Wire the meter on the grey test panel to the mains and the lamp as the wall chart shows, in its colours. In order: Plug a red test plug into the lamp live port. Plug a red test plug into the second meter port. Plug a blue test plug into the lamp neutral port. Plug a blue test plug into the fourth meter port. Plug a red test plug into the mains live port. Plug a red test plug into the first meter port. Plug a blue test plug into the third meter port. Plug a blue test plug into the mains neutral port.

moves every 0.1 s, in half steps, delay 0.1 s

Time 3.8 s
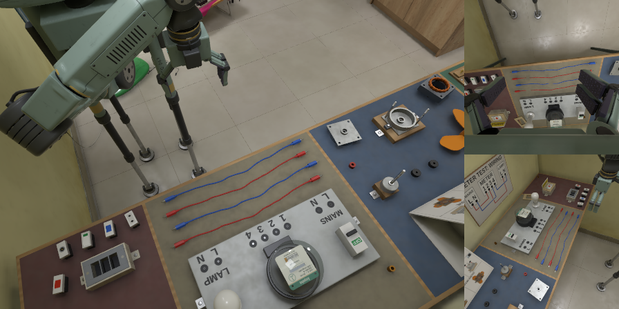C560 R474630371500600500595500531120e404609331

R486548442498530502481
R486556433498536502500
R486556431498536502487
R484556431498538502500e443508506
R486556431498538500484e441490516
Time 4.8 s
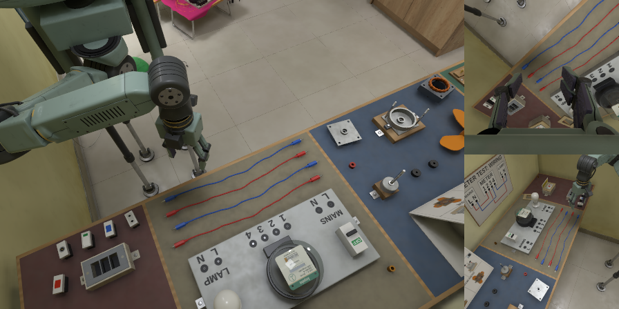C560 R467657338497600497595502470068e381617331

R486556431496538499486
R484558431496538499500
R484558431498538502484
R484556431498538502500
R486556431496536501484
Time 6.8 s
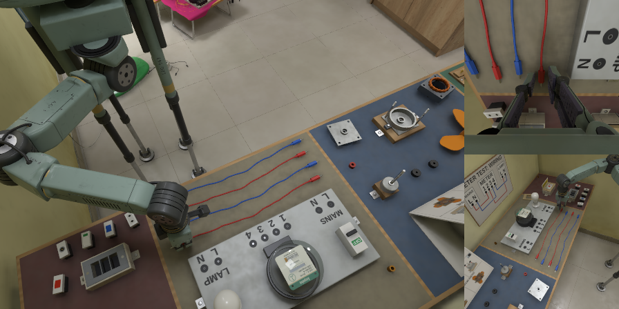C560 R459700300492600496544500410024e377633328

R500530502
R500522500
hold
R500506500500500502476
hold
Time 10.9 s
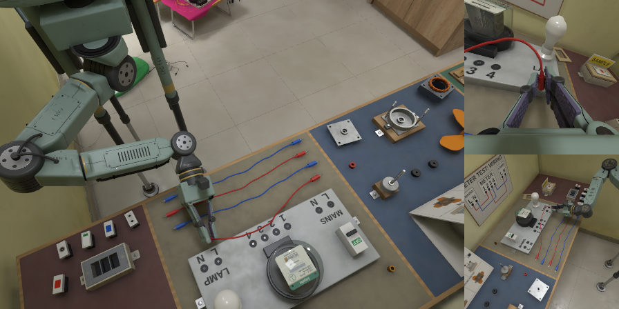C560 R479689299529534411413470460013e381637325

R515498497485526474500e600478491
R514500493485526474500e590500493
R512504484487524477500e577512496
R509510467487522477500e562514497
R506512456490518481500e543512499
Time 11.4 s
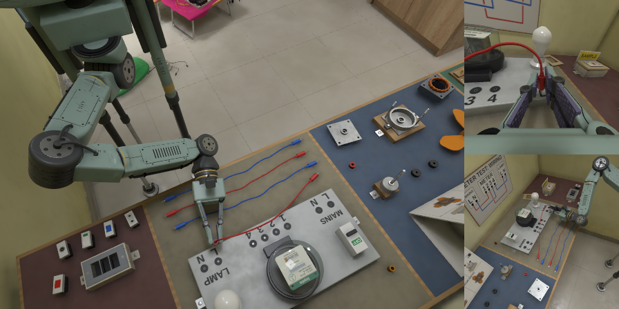C560 R483688297514516402402487484013e406630323

R503514458493514486500e531508501
R501510469496508491500e520506502
Re506500501
hold
R500500500500500500500
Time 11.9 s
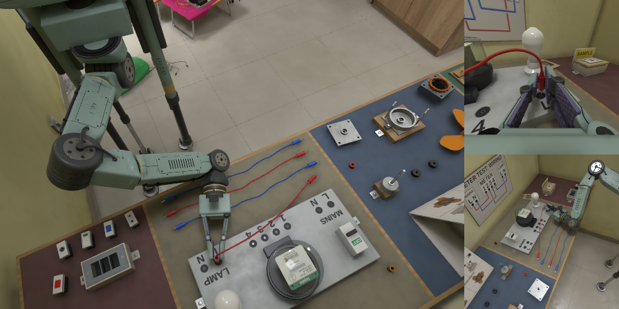C560 R484691289505509401400498495013e413631323

hold
hold
hold
hold
hold
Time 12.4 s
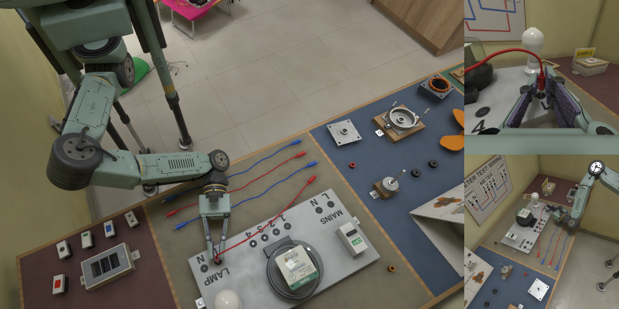C560 R484691289505509400400498495013e413631323

hold
hold
hold
hold
hold
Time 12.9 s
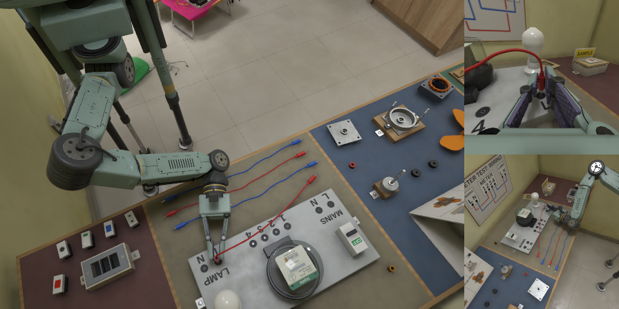C560 R484691289505509401400498495013e413631323

hold
R500502500
R500504500498500500500
R500508500e510502500
R500510500e510500500
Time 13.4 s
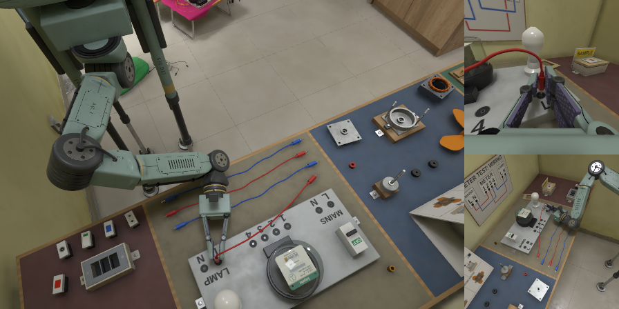C560 R484691289505508400400498495013e413632323

R500510500e508502500
R502512500e506506499
Re508500502
hold
hold
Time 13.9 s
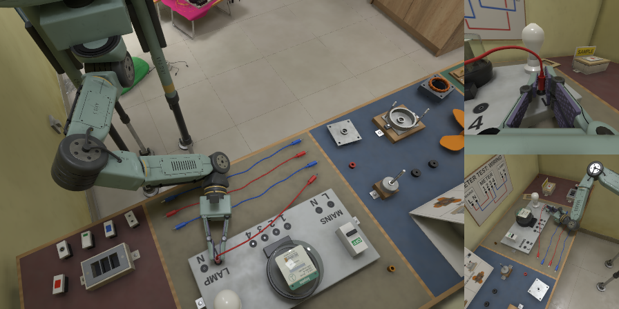C560 R484693289505507400400498495013e416632323

hold
R500512498502500500500
R500520498504500501500e512498503
R500528498506500501500e516494503
R500528498508500500500e512494503
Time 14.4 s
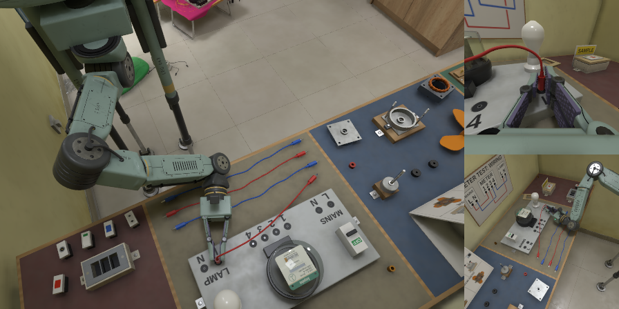C560 R484695289504508400400498495013e417632323

R500528498
hold
R500512500504500501500
R500506502500500502500
R500500502
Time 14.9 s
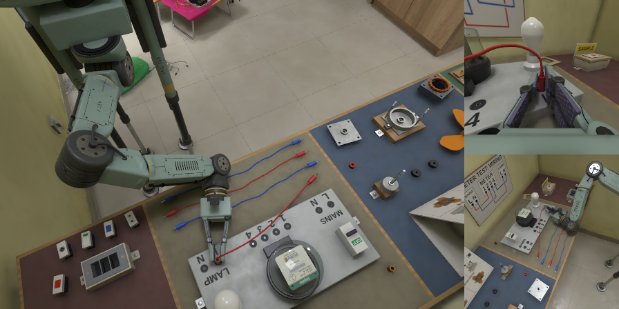C560 R484696289504508400400498496013e419631324

R500498500
R500496500
hold
hold
R500496502500500500510
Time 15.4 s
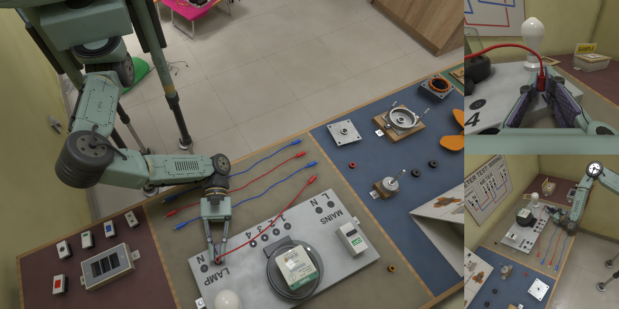C560 R484696289504508400400498495013e419630324

R500496502498500500508
hold
hold
hold
hold
R499498514
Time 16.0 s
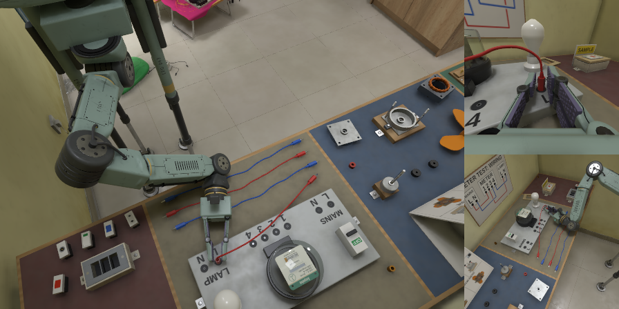C560 R484695289504507400400498495021e419630324

R499494531502500498500
R504484548511504496500
R507476553522510493500e507472508
R511472552529514488500e510458512
R514472548534516487500e504466511
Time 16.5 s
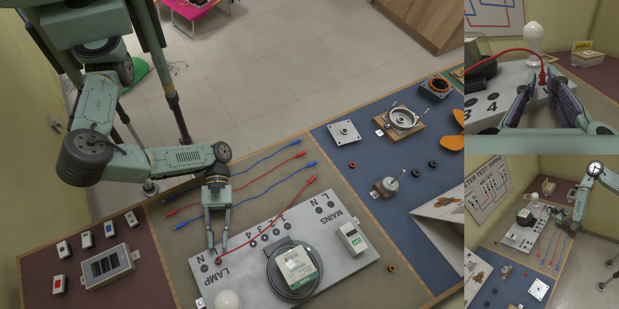C560 R484692297502515401400501498021e420628325

R516474547534516487500e493488503
R521476544534516487500e494502499
R531480544536516485500e503512497
R540486542534516487500e520502502
R553496540534516487500e536502506
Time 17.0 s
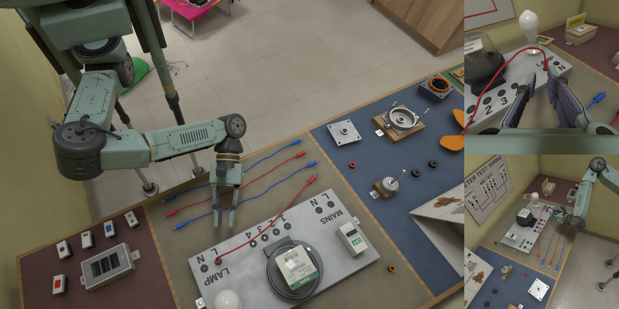C560 R490686310492545411402512514021e420625326

R565502539534514487500e547500510
R571506538534514487500e552498514
R573506539534514487500e554506514
R575506541534514487500e552514514
R577506541534516485500e551504517
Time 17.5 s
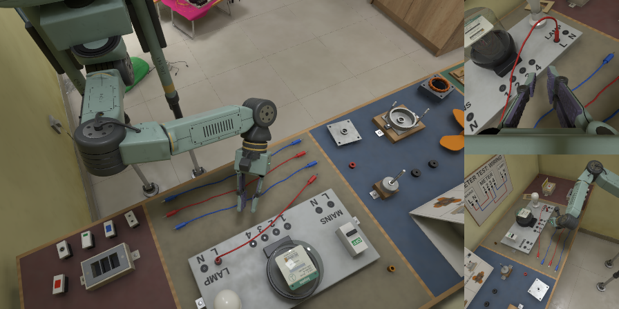C560 R506686320488571430407516532021e432625328

R577506540534516485500e551504519
R575506539534514485503
R575508539534514485500
R577506540534514485500
R577506540534514485500
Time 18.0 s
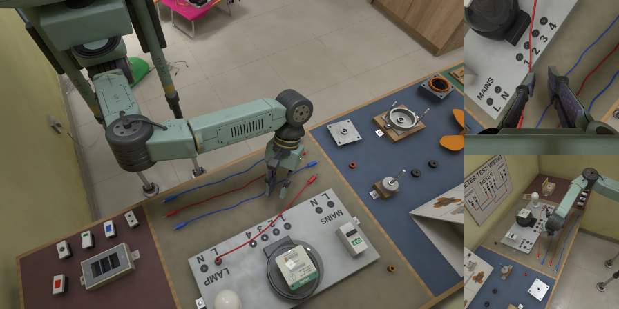C560 R526688331490590457414514550024e445629333

R575504539532514486500
R575506539532514485500
R577508541534516485500
R562518534534514487500
R549532527532514486500
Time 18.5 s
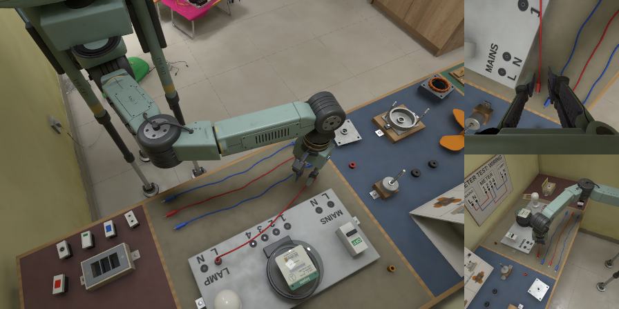C560 R547689341498599487424507565024e458637339

R528540514523510489500
R511538505516508491500
R500522500
R498508500
hold
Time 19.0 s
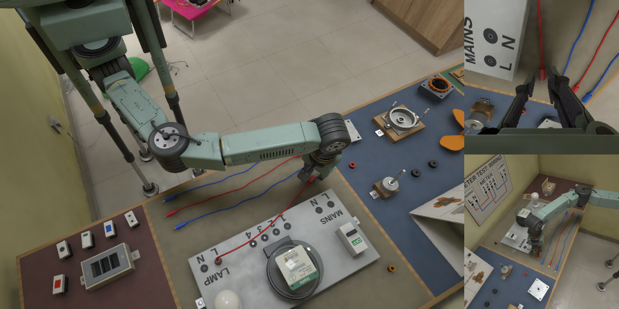C560 R554697345506600506430499572024e460645339

hold
R498510498
R498520498500498498500
R498530500
R498534500
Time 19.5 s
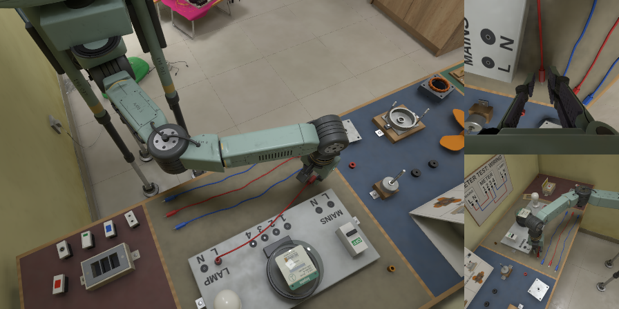C560 R554699345506600506430500571024e460647338

R500528500
R500520498
R500508500
hold
R498506500500500500476
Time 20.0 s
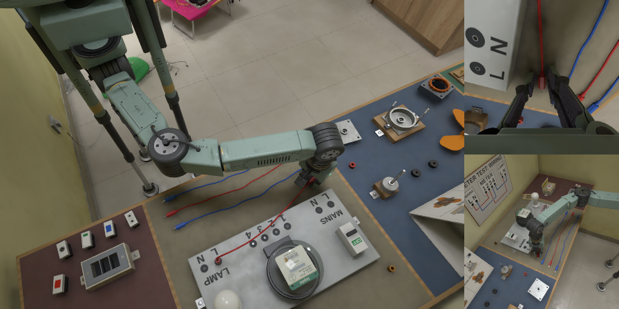C560 R553705345507600506429500571024e459649338

hold
hold
hold
hold
hold
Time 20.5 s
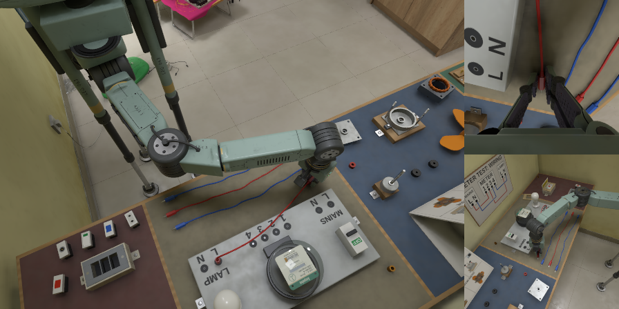C560 R553705345506600507429500571013e459649338

hold
hold
R501490496494496501500
R499476494485494503500
R492466492478488505500
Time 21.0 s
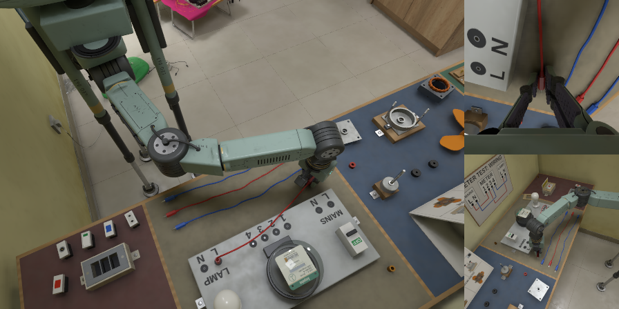C560 R553704344506600504428502569013e459649338

R483466486472486508500
R479468483467484509500
R478472481467482509500
R478474481467482509500
R476476480467482509500
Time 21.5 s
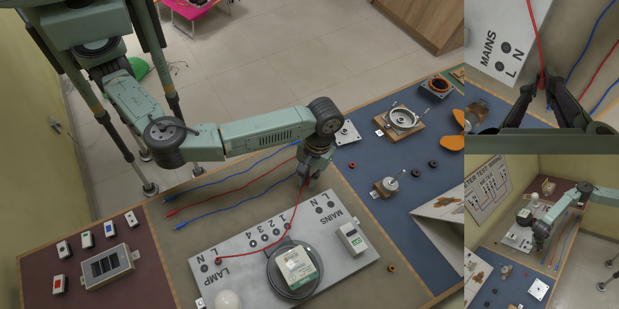C560 R548696340500598478419513557013e459639339

R476478480467484509500
R476482480467484509500
R474484478467484511500
R476488478467484509500
R474490478467482509500
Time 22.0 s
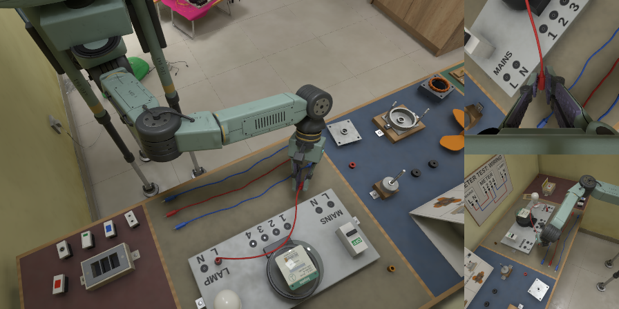C560 R542691335498587450410520539013e457631339

R472494479467482509500e487484495
R472494478469484510500
R472498478469484510500
R472498478467484509500
R472498479467482509500
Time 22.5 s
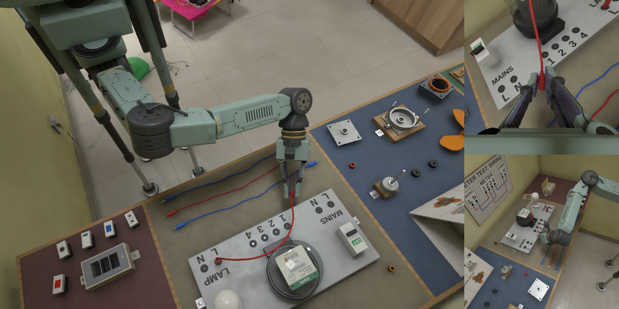C560 R535689329501569427404521518013e454626338

R472498478467482509500
R472498478467484509500
R472498478467484509500
R472498479470484508500
R472496478468484507500
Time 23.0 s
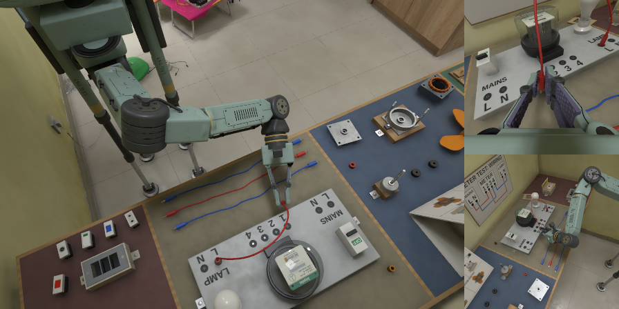C560 R527689324510545411401515496013e451621338

R472498478467484509500
R475500476467484509500
R480502471469484510500
R491506459472484508500
R502510451476486507500
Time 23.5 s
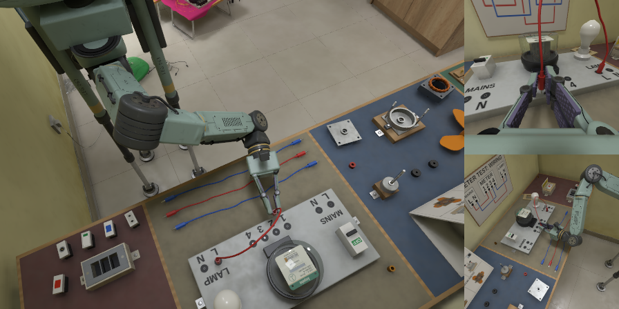C560 R521689317521519404402503479013e450619339

R508514453483490504500
R510512465489494502500e506508501
R504506480
hold
hold
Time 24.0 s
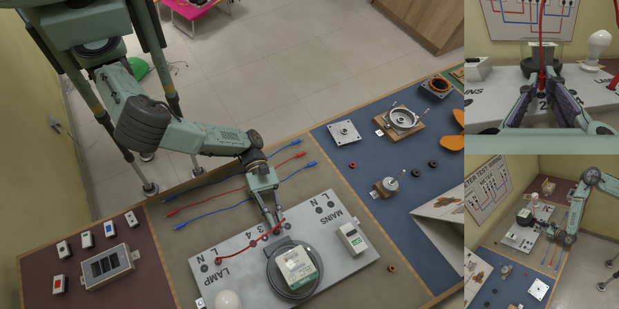C560 R523691308527508404404498473013e450621338

R500500500
hold
hold
R500502500
R500504500498500502500
R500506500
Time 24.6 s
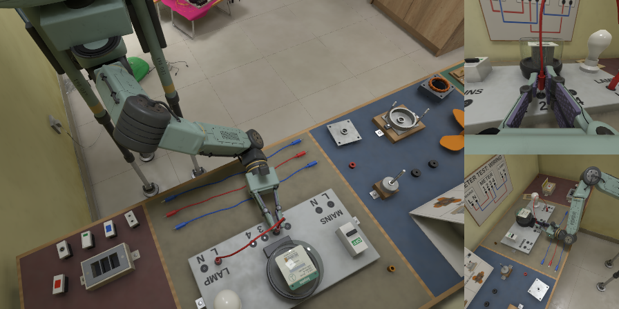C560 R523691308527509404404498473013e450620338

R502508500498500500500
R502510500
R500512502
R500510502
R500510500
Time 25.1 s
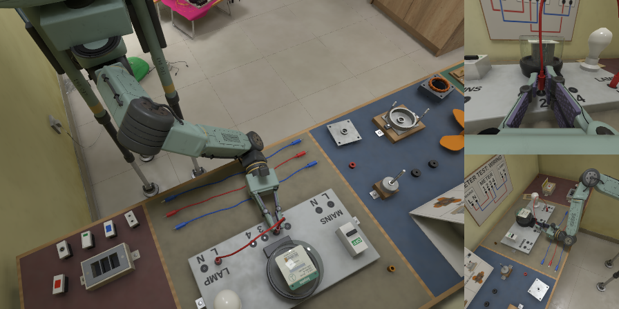C560 R523693308527507404404498473013e451623338

hold
hold
R500512498
R500522498504500501500
R500528498505500503500
R500530498507500504500
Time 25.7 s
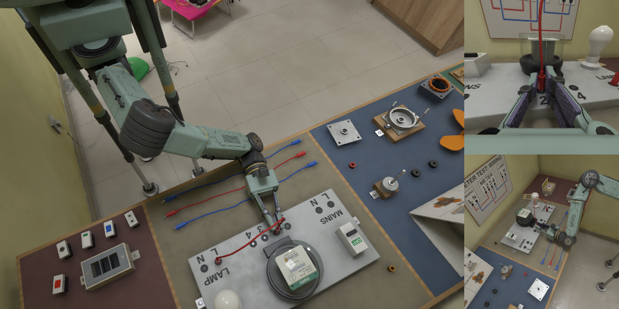C560 R523695308527507404404498473013e452624338

R500528498
R500520498
R500514500502498500500
R500506500500498500500
R500502500
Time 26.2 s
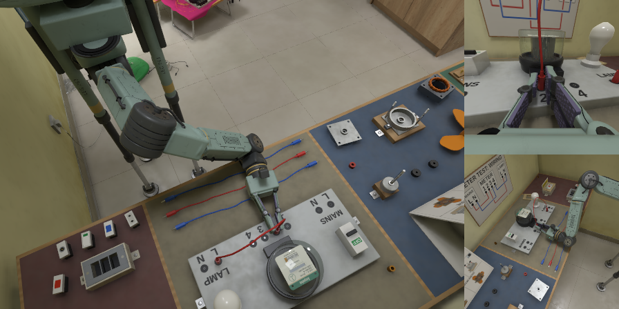C560 R523696308527507404404498473013e452626338

R500498500
hold
hold
hold
R500498500500500500510
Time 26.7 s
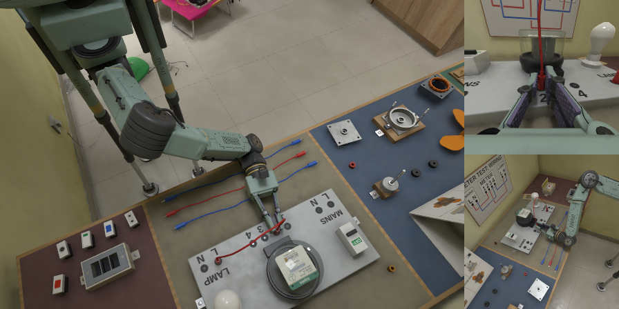C560 R523696308527508404404498472013e452625337

R500498500498500500508
hold
hold
hold
hold
R497496516
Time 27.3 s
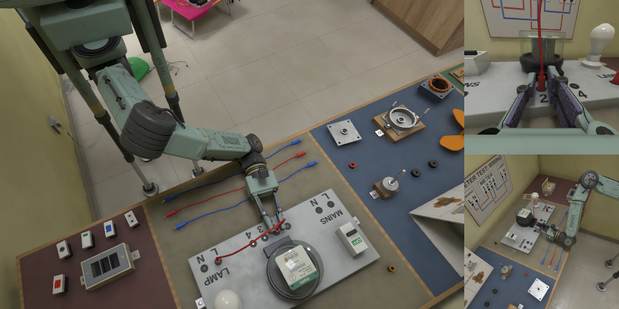C560 R523696308527507404404497472021e452625338

R492492529502500502500
R486486538506492511500
R481482539510484519500e466456497
R480478535511480525500e446460486
R481478531512478527500e427470476
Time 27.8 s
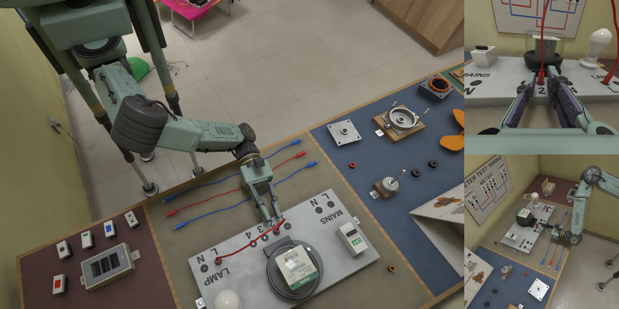C560 R520693316533514407407490465021e449620338

R482478525512476529500e416478471
R480478524514476530500e410482472
R477480520512476527500e407488475
R474484517514476528500e402494479
R471490512514476528500e400502480
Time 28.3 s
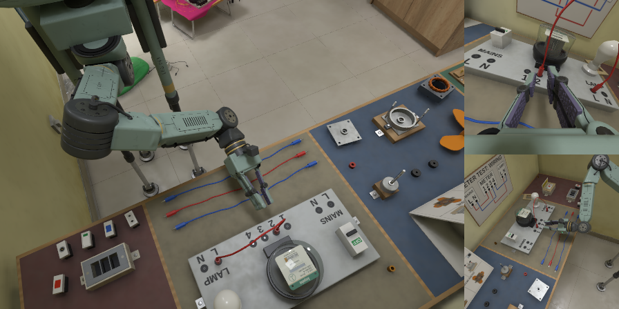C560 R514687322546535418421473445021e427614331

R468492507512476529500e398508482
R461496500512476529500e396506489
R459498493512476527500e400504498
R453502492514476528500e397512502
R451504489514476528500e399524502
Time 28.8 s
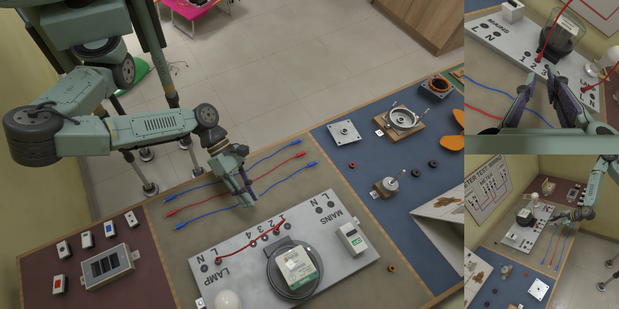C560 R504685323550556434444463426021e402614329

R452506487512476527500e407530504
R450506487512476529500e415534506
R450506487514476530500e427538506
R450504487514476530503e440522511
R450504487512476529503
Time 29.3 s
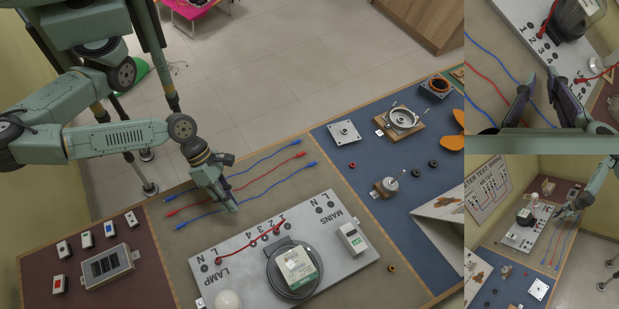C560 R491687320545576453471462412021e379622330

R449506489512476529500e462502514
R447506488514476530500e468520507
R448506486514476530500e474516505
R448506486514476530500
R449504489514476530500
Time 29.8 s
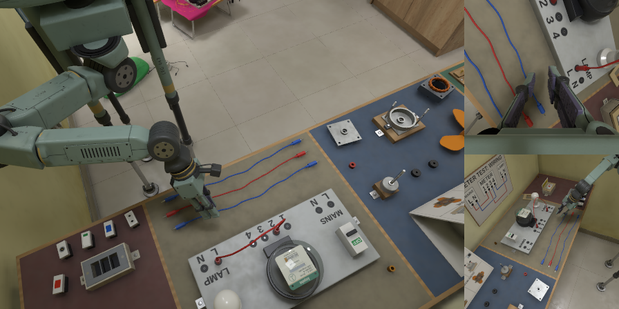C560 R478688317531590471501469405024e369625333

R449504489512476529500
R448504486512476529500
R448506486512476529500
R451508489514478530500
R459518491514478530500
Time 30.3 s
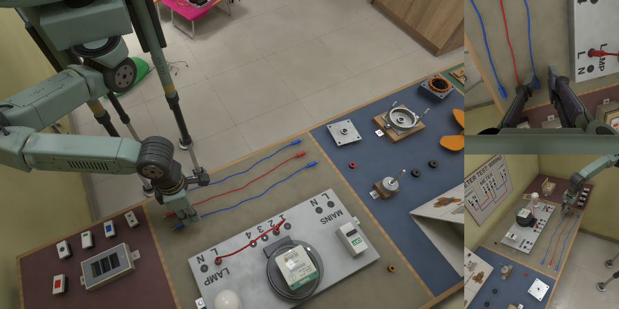C560 R464689314512598487527484405024e367623334

R467530493512478529500
R482538496509482523500
R492538498506486518500
R498524500
hold
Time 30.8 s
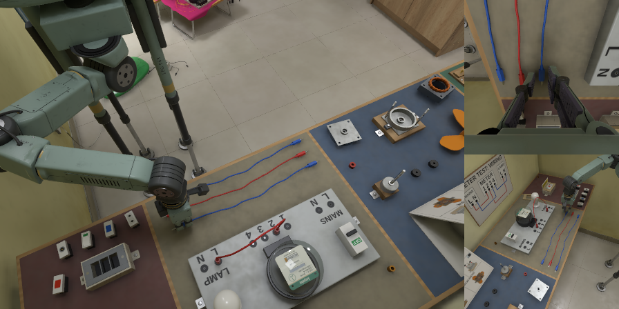C560 R458697313493600496544500410024e374624331

R500500500500500500500
R500498500
hold
R500500500
R500510500
R500520500
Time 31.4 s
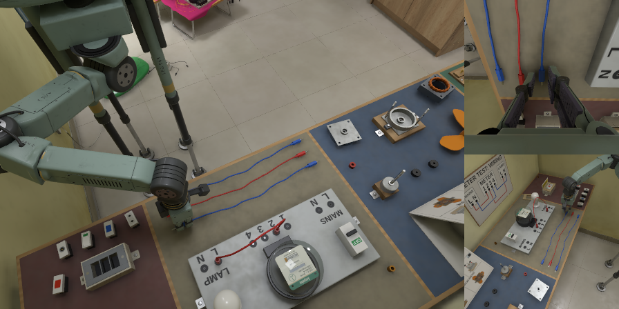C560 R458697313492600496544500410024e375624331

R500528500
R500532498
R498528500
R500518500498502500500
R500508500
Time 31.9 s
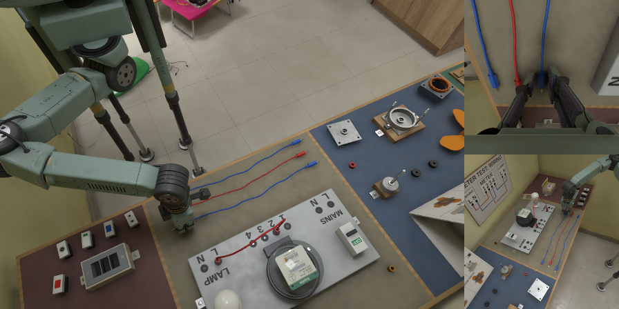C560 R458704313492600497544500410024e375627330

hold
hold
R500504500502500502476
hold
hold
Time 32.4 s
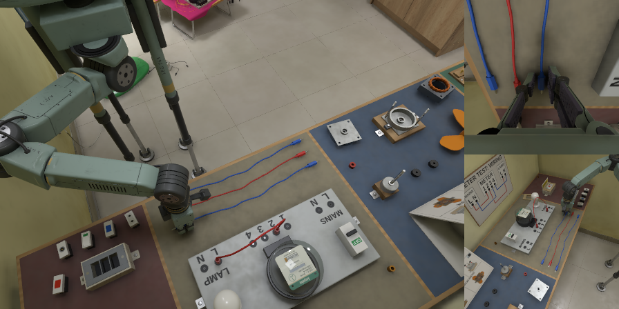C560 R458705313492600496543499410024e375628329

hold
hold
hold
hold
hold
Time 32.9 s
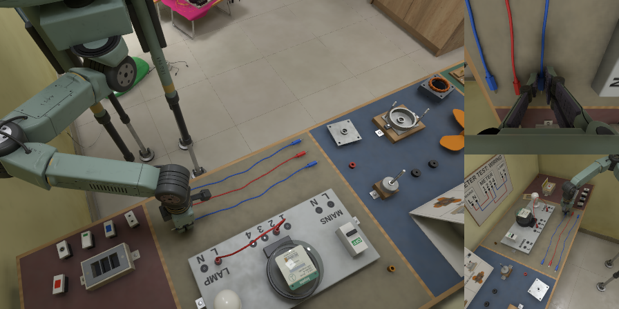C560 R458705312492600496543500410013e375628329

R500488500497504495500
R502474500492510488500
R505468497490518481500
R508470493487524477500
R510476490485524476500
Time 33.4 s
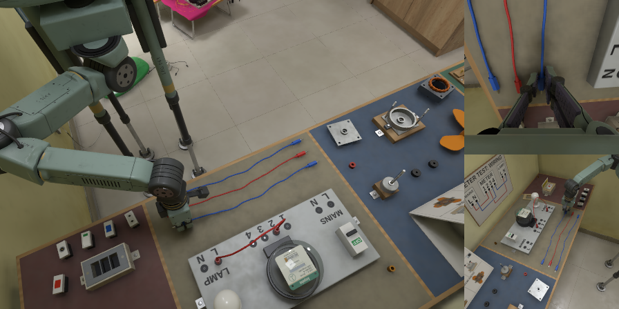C560 R459701312499600491537492407013e371626332

R510476490483526474500
R510478490483526474500
R510478490483524474500
R510478490483524474500
R510480490485526476500
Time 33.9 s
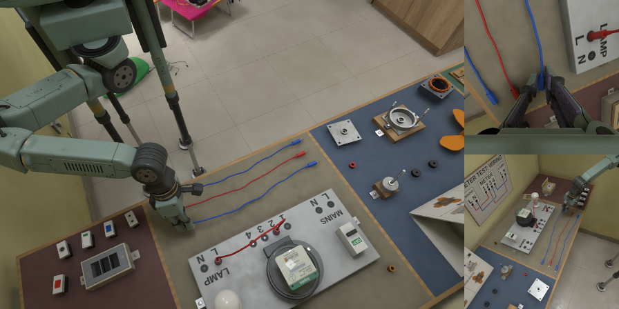C560 R461695310518595475511473404013e362625337

R510484490485526476500
R510486490485524474500
R510486490483524474500
R511488488483526474500
R513492488483526476500
